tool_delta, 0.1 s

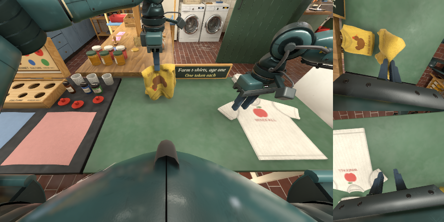R 267 296 272, -1 100 1, -98 -1 -18, 28. L -37 221 414, 1 100 0, 2 0 -100, 7. Base. Head 0 50. Camera 456, 0 77 64, 100 0 0

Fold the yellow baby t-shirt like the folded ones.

R500500500 L500500500500500500499 B500500500
